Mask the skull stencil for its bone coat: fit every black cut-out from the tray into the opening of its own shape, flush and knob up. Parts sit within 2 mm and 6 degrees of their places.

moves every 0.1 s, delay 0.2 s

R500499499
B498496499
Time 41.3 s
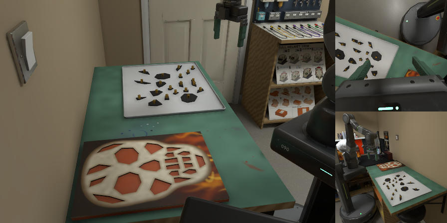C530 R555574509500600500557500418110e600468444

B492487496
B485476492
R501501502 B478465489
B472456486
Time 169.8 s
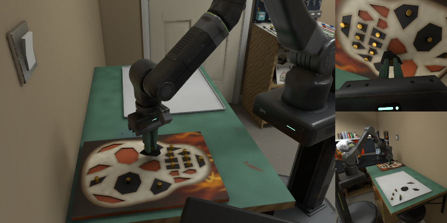C530 R487628415500600500419500441011e550503433

hold
hold
R501499501
hold
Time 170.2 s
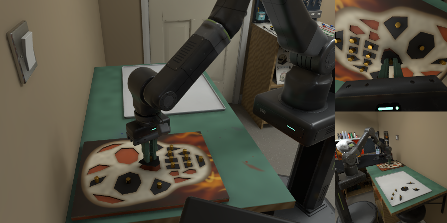C530 R487629411500600500417500444011e549505431

hold
hold
hold
R501499502
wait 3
R500504500
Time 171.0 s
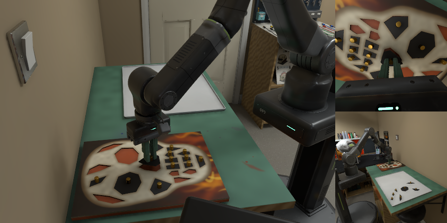C530 R487629411500600500417500444011e549505431

R500508500
R501509500
R501509500
R501507500
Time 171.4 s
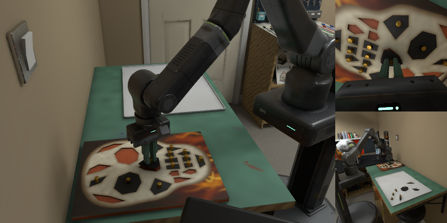C530 R487632411500600500417500444011e548506431

R501504500
R501501500
hold
hold
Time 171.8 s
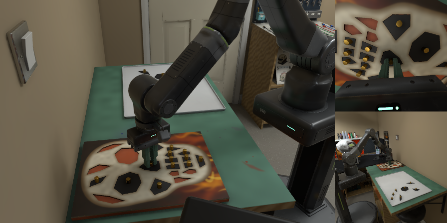C530 R487634411500600500417500444011e547508430

R500500501500500500510
R500500501500500500507
hold
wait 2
R501499500
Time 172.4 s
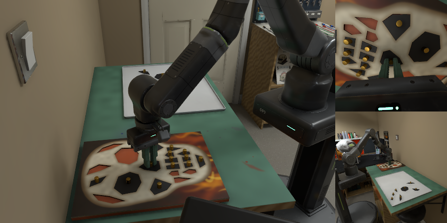C530 R487635411500600500417500444018e547508430

hold
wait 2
R501495501
R501490502
R500486506
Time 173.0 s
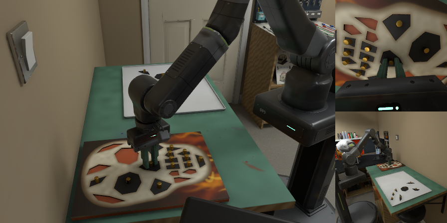C530 R487634411500600500417500444018e547507430

R499485512500498500509
R498485524500496500500
R496486536499495500500
R495490549500494500500
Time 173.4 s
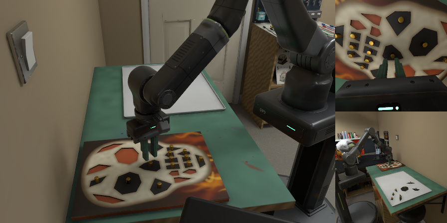C530 R486628416500600500419500442027e549503434

R494493558500492500500
R493496563500491500500
R492498565500491500500
R493500565501491500500
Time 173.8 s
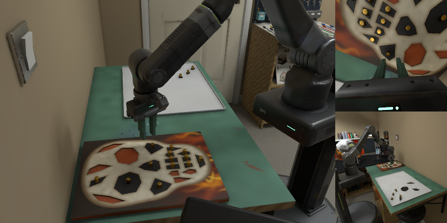C530 R483625440500600499426500433027e547499448

R494500564501491500500
R494499564500491500500
R493499565500491500500
R493499565501491500500
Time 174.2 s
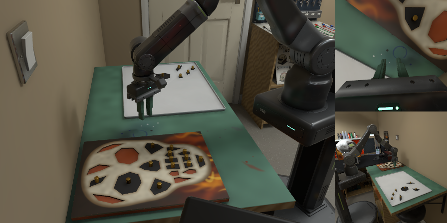C530 R480625469500600499436499423027e543498463

R493499564501491500500
R493499564501491501500
R494500564501491501500
R494500564500491500500
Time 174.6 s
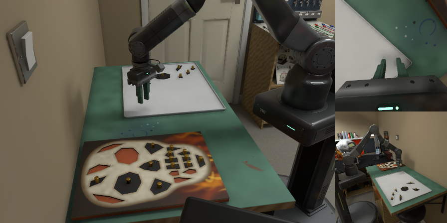C530 R476625497500600499447500415027e539501479

R493500564500491500500
R493502564501491500500
R494504564501491500500
R494506563501492500500
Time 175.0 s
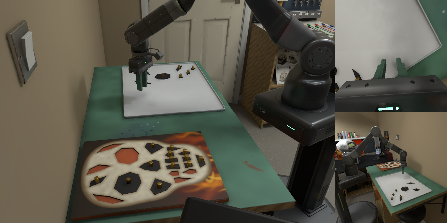C530 R472626526500600499459500409027e536507495

R494508560501492501500
R495508551500493501500
R497507540500494500500
R498505527501496500500
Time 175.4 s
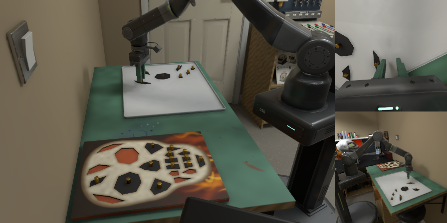C530 R469629551500600499471499404027e533518510

R499502516501498501500
R500500507
hold
hold
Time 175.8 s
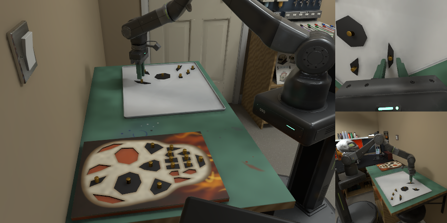C530 R468631560500600500475500403027e532522514

R501499500
R501500500
R501504500
R501509500
R501511500
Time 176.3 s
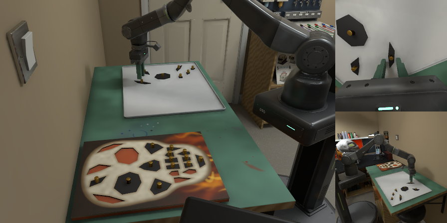C530 R468632560500600500475500403027e532523515

R501510499500500500473
R501506499
hold
R502500500
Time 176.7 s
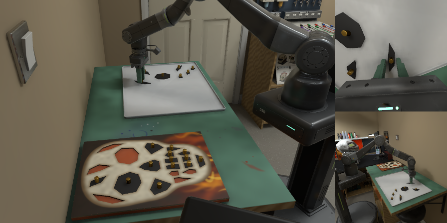C530 R468636560500600500475500403027e531526515

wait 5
R501500499
hold
hold
R501493499
R501486498
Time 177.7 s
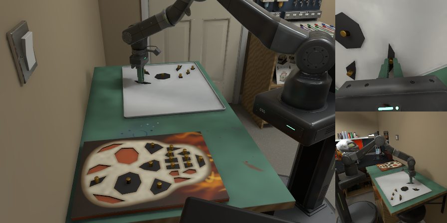C530 R468636560500600500475500403010e531526515

R501481493
R501480487500499500500
R500480475
R499481463
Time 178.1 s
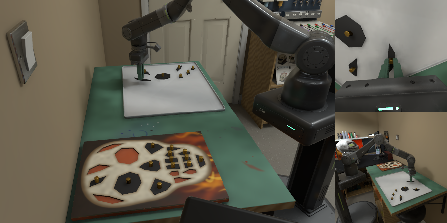C530 R468630557500600500475500403010e532521513

R498485449
R498490440500499500500
R498495435
R498498433499499500500
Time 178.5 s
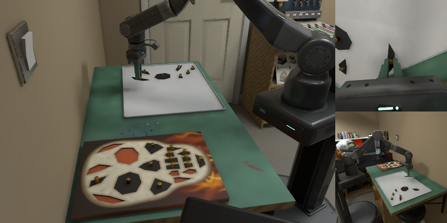C530 R467624536500600500476500403010e534512500

R498499433499499500500
R498499433500499500500
R498499432500499500500
R497498432
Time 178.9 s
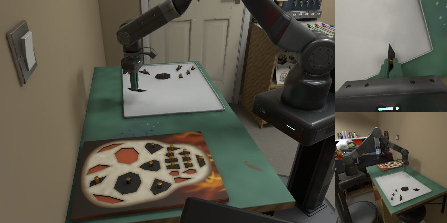C530 R466624507500600500477500403010e535507484

R498499433499499500500
R498499433499498500500
R498499433
R497499432500499500500
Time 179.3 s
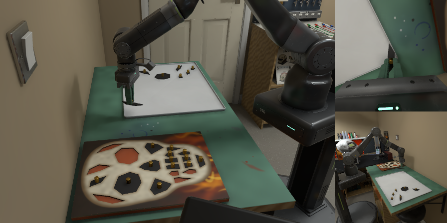C530 R465623477500600500479500402010e536506468

R497499433
R498499433499499500500
R498499433
R498499433500499501500
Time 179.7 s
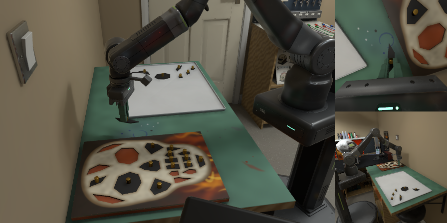C530 R463623448501600500480500402010e537508452

R498500433500499500500
R497500432499499500500
R497502433499499500500
R498504434
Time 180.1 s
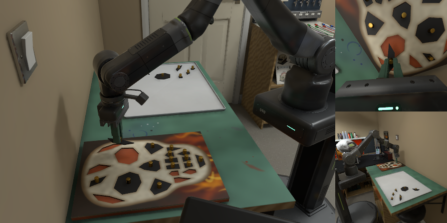C530 R462624418501600500482500402010e538515437

R498506437500498501500
R498508442
R498508453499499500500
R499507466
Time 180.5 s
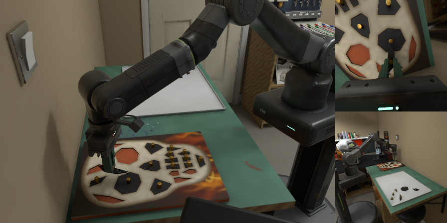C530 R461626390500600501484501401010e539527422

R500505480
R500503490
R500501496
hold
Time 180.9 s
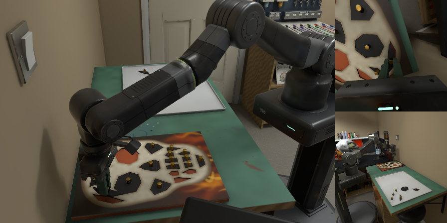C530 R461629380500600500484500401010e538535417

R501499501
hold
hold
hold
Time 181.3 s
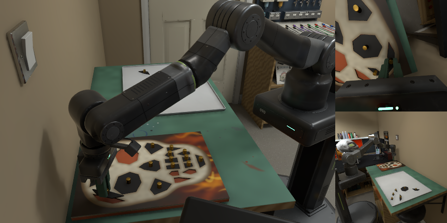C530 R461629379500600500484500401010e538535416

R500499501
R500499502
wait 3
R501503500
R501507500
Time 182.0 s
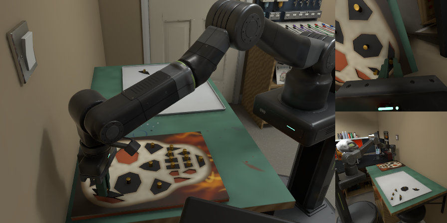C530 R461629380500600500484500401010e538535417

R501510500
R501509501
R501506501
R500503501
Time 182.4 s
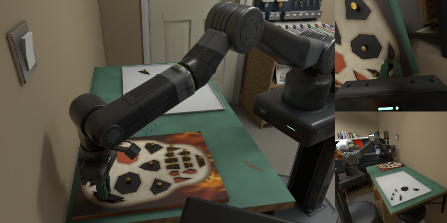C530 R461633379500600500484500401010e538538416

R500501500
R501500500
hold
hold
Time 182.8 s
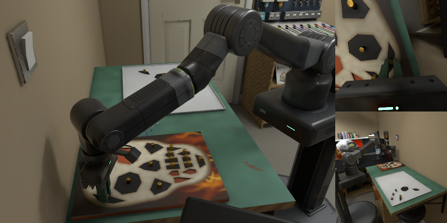C530 R460634379500600500484500401010e537538416

R501499501500500500510
R501499501500500500507
hold
hold
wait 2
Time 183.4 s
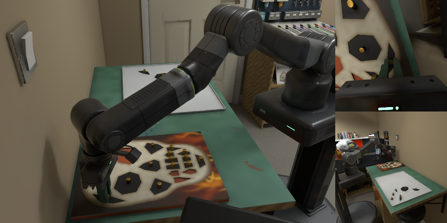C530 R461634379500600500484500401017e537538416

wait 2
R500495501
R501490502
R502486506
R503485513500501500509
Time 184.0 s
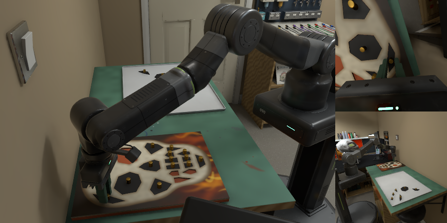C530 R461633380500600500484500401017e538537416

R505485525500503500500
R507486537500504500500
R508489551500504500500
R510493560500505500500
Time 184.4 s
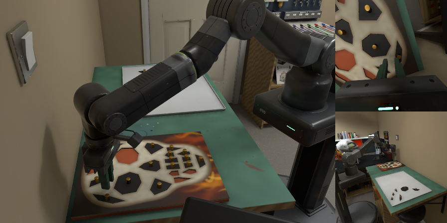C530 R462627390500600500481500402019e539526422

R512496565500506500500
R512498567500506500500
R512499567501506500500
R512499567501506500500
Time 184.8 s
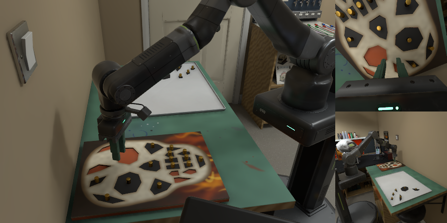C530 R467625417500600499473499404026e540512436

R512499567500506500500
R512499567500506500500
R512499567501506500500
R512499566501506500500
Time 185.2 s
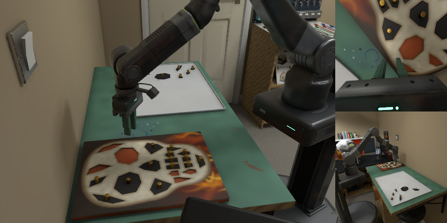C530 R471625447500600499464499407026e540504452

R513499566500506500500
R512499567500506500500
R513499567501506499500
R512499566501505500500
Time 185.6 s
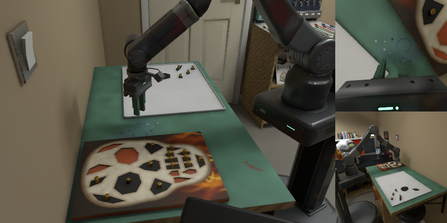C530 R476625476500600499455499410026e541500468

R512499566501505500500
R512499566501506500500
R512499566501506500500
R513499566500506500500
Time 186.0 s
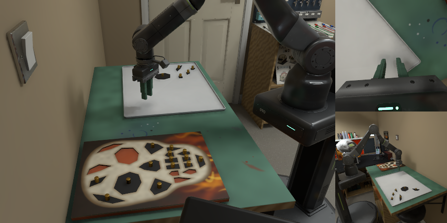C530 R480625506500600500448500415026e541499484

R513500566500506500500
R512500566501506500500
R512502566501506500500
R512504566501506500500
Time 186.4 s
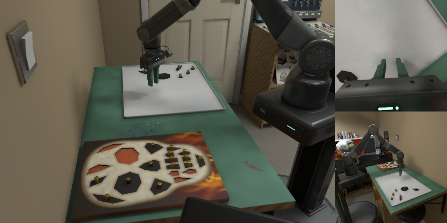C530 R485625535500600499441499420026e542502501

R513506565501506500500
R512508562500506500500
R510509553500505500500
R508508542501504500500
